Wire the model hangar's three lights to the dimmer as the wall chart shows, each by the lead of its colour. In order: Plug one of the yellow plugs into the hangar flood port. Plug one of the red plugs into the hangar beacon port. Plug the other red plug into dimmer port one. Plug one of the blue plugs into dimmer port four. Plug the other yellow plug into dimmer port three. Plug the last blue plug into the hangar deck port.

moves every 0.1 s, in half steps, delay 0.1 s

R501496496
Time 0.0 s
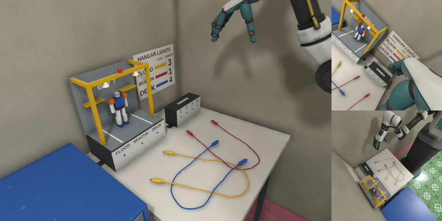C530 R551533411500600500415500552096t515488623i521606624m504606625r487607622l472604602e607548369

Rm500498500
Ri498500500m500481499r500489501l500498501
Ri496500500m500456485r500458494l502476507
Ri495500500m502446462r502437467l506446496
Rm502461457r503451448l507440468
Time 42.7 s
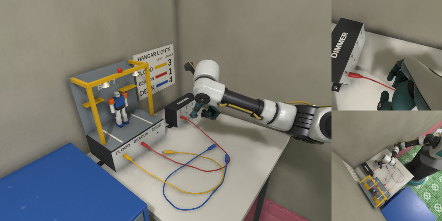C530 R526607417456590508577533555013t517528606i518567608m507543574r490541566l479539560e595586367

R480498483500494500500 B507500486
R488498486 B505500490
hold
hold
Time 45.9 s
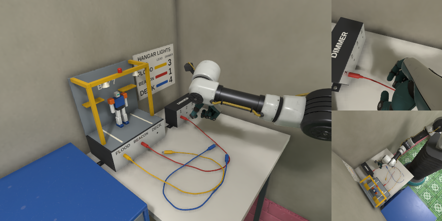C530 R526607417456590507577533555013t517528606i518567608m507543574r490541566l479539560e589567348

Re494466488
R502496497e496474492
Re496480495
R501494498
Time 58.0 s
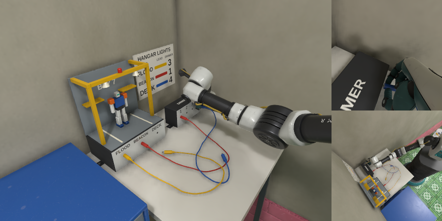C530 R534618458477596514568505573000t513536605i519556607m507545563r490543555l478542550e573585366

Rt505514492i503485490
R497496500500498500500t505515492
R493494502497498498500i503485490
R492492501495496494500t506515492
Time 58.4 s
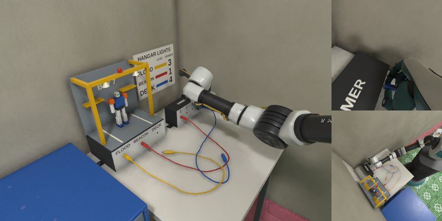C530 R534618458477596514568505573000t513536605i520556607m507545563r490543555l478542550e573585366

R489492502495496494500
R490494500496496495500
R489494502497498498500
hold
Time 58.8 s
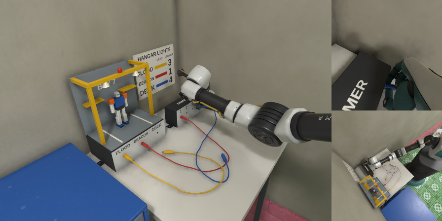C530 R534618458481598510567505574000t511536605i519556607m507545563r490543555l478542550e568583366

R489494502
R489496502
R486496502
hold
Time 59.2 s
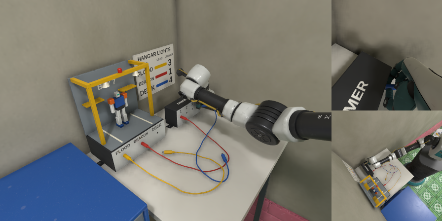C530 R534618459482598509567505574000t510537604i519556607m507545563r490543555l478542550e567582366

hold
hold
hold
R487496501502502501500
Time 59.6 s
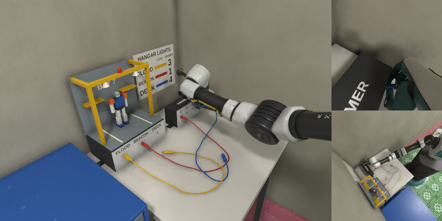C530 R534618459482598509567505574000t510537604i519556607m507545563r490543555l478542550e566581366

R486496502502508501500
R486496502502514501500
R484496501500518503500
R486496499502514501500
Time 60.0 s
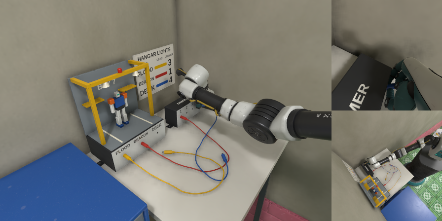C530 R534618459482598511571505570000t509537604i519555607m507545563r490543555l478542550e564580366

R484496501502508501500
hold
hold
hold
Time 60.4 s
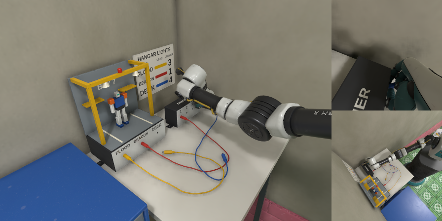C530 R534618460483598512576505565000t508538604i519555607m507545563r490543555l478542550e561577365

hold
hold
hold
R484496498500502503500
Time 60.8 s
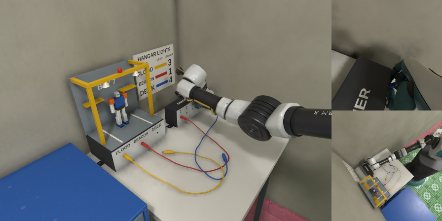C530 R534618460483598512576505565000t507538604i519555607m507545563r490543555l478542550e561577365

R486496499500512503500
R484496501502520504500
R484496501505524504500
R484496498505522504500
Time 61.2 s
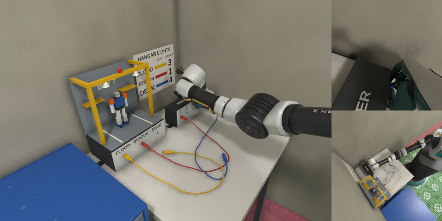C530 R534618460483598513580506560000t506538604i519555606m507545563r490543555l478542550e558575365

hold
R484494498
hold
hold
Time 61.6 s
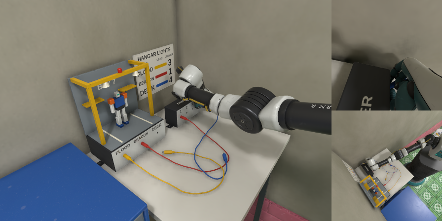C530 R534618460483597517585506552000t505538603i519554606m507545563r490543555l478542550e554571365

hold
hold
R501496491
R504496481502498501500
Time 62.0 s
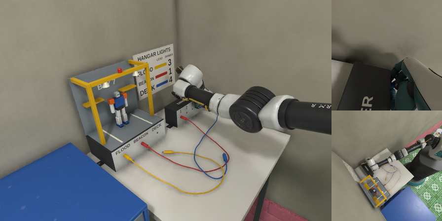C530 R534618460483597517585506552000t505539603i519554606m507545563r490543555l478542550e554570365

R512496474502492501500
R517496470503484502500
R527494470503480502500
R530494470505478504500
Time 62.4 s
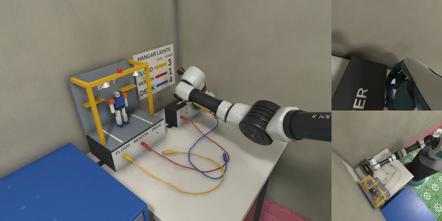C530 R534618458482597517583506555000t510537604i519555607m507545563r490543555l478542550e565582365

R528494471505478504500
R526498472503476502500t505514492
R524498471502476504500
R523498472502478504500
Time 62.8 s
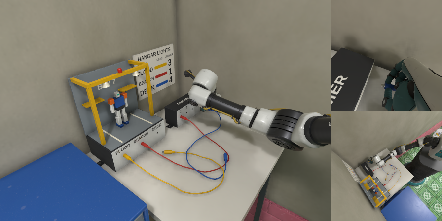C530 R540618452477596518573505568000t513536605i519555607m507545563r490543555l478542550e585589366

R522496477502482504500
R517496480502484504500
R509496484t503514492
R504496491500496500500t503513493i503487491
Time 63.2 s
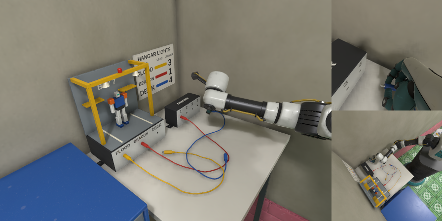C530 R544619448472595516563505577000t513536605i519555607m507545563r490543555l478542550e604583369

Rt502508496i502491494m500501499
Rt503505498i501493496
hold
Ri500494496
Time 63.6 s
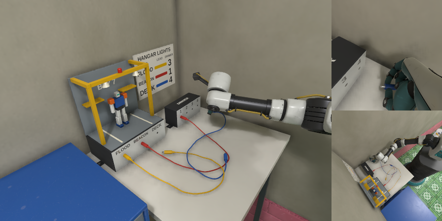C530 R544619447472595516562505578000t512536605i520556607m507545562r490543555l478542550e607582370

Ri502493496
hold
R502494497
hold
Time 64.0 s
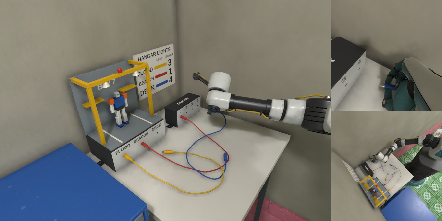C530 R544619447472595515562505578000t512536605i520556608m507546562r490543555l478542550e607582370

hold
hold
R506498495500506500500
R510500490501514498500
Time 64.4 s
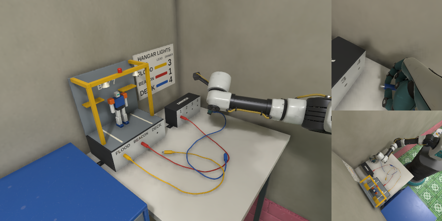C530 R544619447472595515562505578000t512536605i520556608m507546562r490543555l478542550e607581370

R513504485501524498500
R514506481501528498500
R516506482502532497500
R516506482502532497500
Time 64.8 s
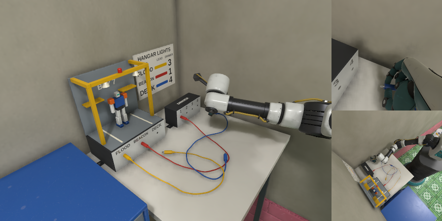C530 R547620445475595519572505569000t512536605i520556608m507546562r490543555l478542550e605585368

R516508482502532497500
R517508480502532497500m500499501
R519510481502532497500
R515512483502528497500
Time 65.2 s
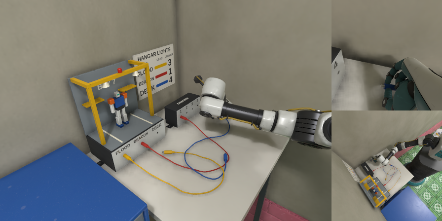C530 R550622442482595526585502552000t512536605i520556608m507545562r490543555l478542550e599590365

R511522488501520498500
R506528492
R504520495500504500500
hold
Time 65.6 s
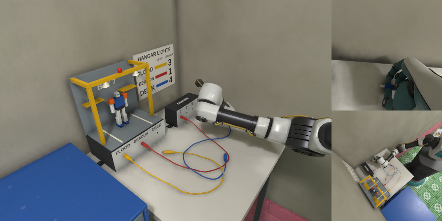C530 R552626441487595529592501540000t512536605i520556608m507545563r490543555l478542550e595594363

hold
Rt502504498i500495497
R501496498500502500500t501502499i500498499
Rt500499500i500501500
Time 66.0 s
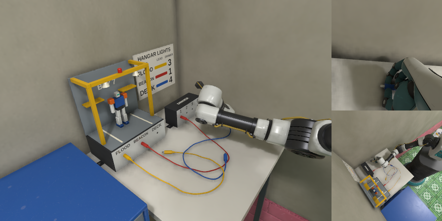C530 R552628440487595529592501539000t512536605i520556608m507545563r490543555l478542550e594594362

R501496498500504500500t500497500i500503500
Rt500495500i500504499
R501492498t502492501i499509500m500499505r500499502l500500503
R500474500t503492502i498508500m500500506r500498506l500499503
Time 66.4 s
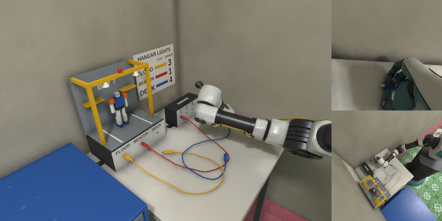C530 R552628441488595529593501537005t512533605i520559607m507545563r490543555l478542550e593595362

R499454509501498498500t504496501i498505500m500500506r500499504l501498506
R492448541505496494500t503500500i499501500m500500506r500498506l500499503
R486458569505498489500r500499505l501498505
R487474558501498496500m500499503r500499505
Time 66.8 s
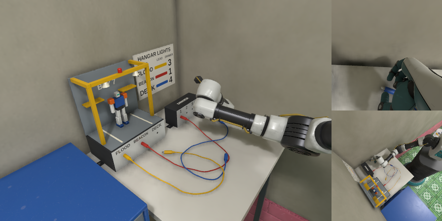C530 R552621444489595530592499538014t516526607i518567607m507544571r490541561l478540556e590593364

R496484519498500506500r500500502
R513488472497500515500m500500501r500500501l500500501
R522490439495500521500
R524492423493500520500
